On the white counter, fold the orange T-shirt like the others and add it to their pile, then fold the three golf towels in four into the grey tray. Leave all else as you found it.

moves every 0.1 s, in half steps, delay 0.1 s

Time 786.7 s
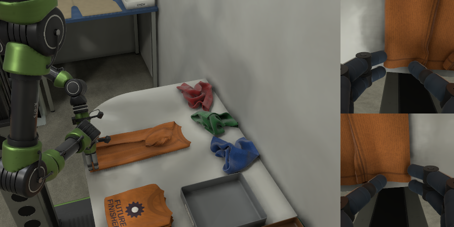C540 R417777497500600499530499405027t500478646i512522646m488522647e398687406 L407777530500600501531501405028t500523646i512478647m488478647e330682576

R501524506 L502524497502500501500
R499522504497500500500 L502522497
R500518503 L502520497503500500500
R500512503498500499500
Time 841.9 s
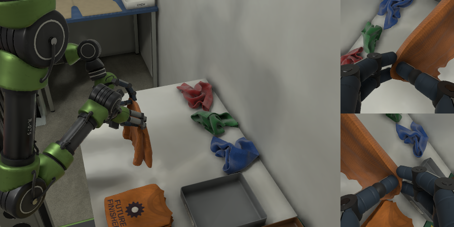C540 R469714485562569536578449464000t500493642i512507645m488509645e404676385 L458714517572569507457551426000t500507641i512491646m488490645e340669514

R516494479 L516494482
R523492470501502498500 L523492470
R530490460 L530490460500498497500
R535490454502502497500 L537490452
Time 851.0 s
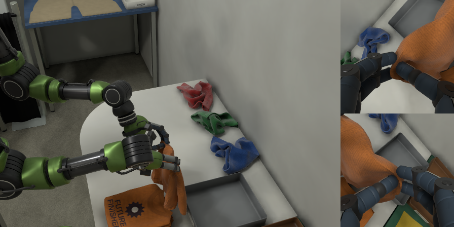C540 R497719442565566537575448459000t500493642i512507645m488509645e388683404 L489722470574566508462551423000t500507641i512491646m488490645e370680501

R515498507 L514498505 B494500500
R511498506 L511500506 B495500500
R508498503 L508498503 B497500500
L505498504 B498500500
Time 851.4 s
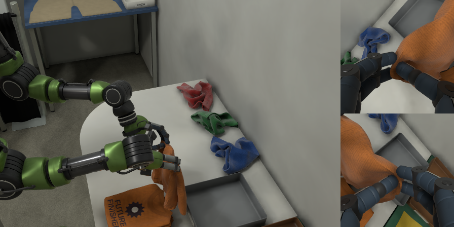C540 R497719442565566537575448459000t500493642i512507645m488509645e388683403 L489722470574566508462551423000t500507641i512491646m488490645e370679500

R502498501
hold
R499498502 L499498502
hold
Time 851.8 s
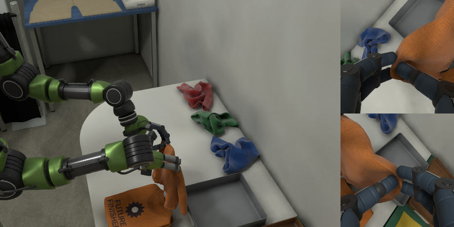C540 R497719442565566537575448459000t500493642i512507645m488509645e389683403 L489722470574566508462551423000t500507641i512491646m488490645e370679500

hold
hold
hold
hold
hold
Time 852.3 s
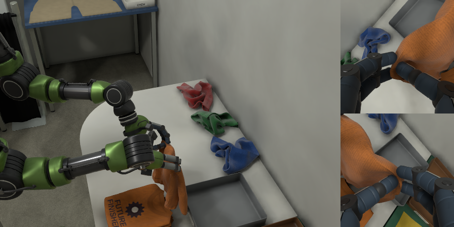C540 R497719443565566537575448459000t500493642i512507645m488509645e389683403 L489722470574566508462551423000t500507641i512491646m488490645e370679500

R501498496 L498496499
R505498491 L501494496
R508496483499500502500 L505490494499500502500
R511496479 L507490490
R514496475 L509488489
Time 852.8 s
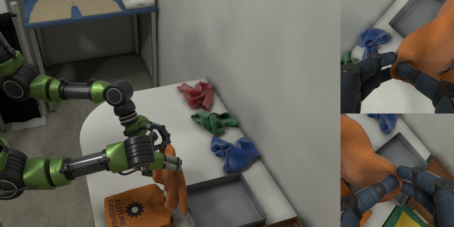C540 R498719441565566537575449459000t500493642i512507645m488508645e390683403 L490722470574566508462551423000t500507641i512491646m488490645e371679500

R515496474500500503500 L507488488
R515496474 L509488489499500502500
R517496475 L509488489
R513496480499500502500 L507488490
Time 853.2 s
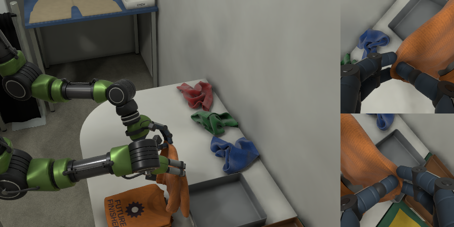C540 R501719437564567537576450459000t500493642i512507645m488508645e393682403 L492720468574567507462550423000t500507641i512491646m488490645e373678499

R511496483 L503490492500500503500
L501492496
R502498494
hold
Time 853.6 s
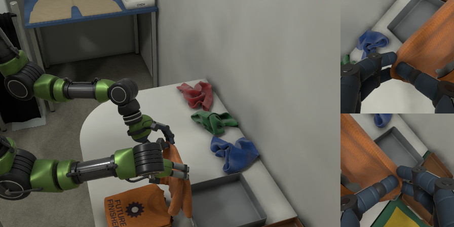C540 R503719434564568537577450460000t500493642i512507645m488508645e395682402 L493719466573568507461550422000t500507641i512491646m488490645e375677498

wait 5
L496496502
hold
hold
hold
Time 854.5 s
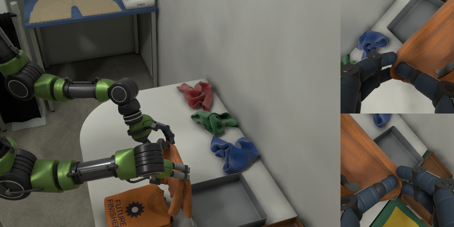C540 R503719433564568537577450460000t500493642i512507645m488508645e395682402 L493718466573568507461550423000t500507641i512491645m488490645e375677498

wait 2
R497500500 L498502503
R497504500499502502500 L498504503
R496510502 L496512502
R496516502 L494516501
R494522501 L494524501
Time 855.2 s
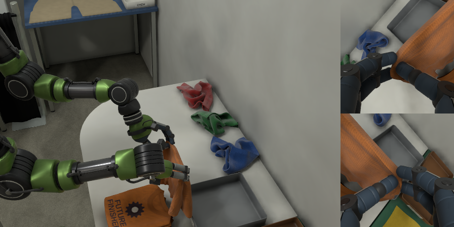C540 R503720433563568536577450459000t500493642i512507645m488508645e395682402 L493719466573568507461550423000t500507641i512491645m488490645e375677498

R493526500 L493526500
R491528498 L491528498499500502500
R490528497499500502500 L488528499
R488524496 L488526499
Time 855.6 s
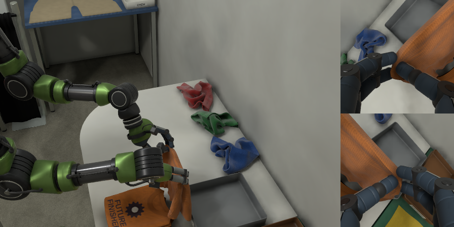C540 R503724433563568536577450459000t500493642i512507645m488508645e394682402 L492724466572569507461550423000t500507641i512491645m488490645e375677498

R485520496 L487520497
R482516497499498502500 L482514497499502502500
R479510494 L478510496
R473506492 L472506494
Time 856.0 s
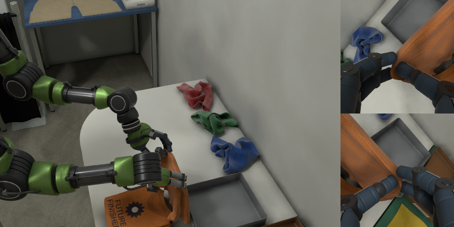C540 R501728433563569536577451460000t500493642i512507645m488508645e393682402 L491728465572569507460549422000t500507641i512491645m488490645e374678498

R467502490500498500500 L466504492500502500500
R461502488 L460502490500502500500
R457502487499496502500 L456502489502504501500
R454502487 L454502487
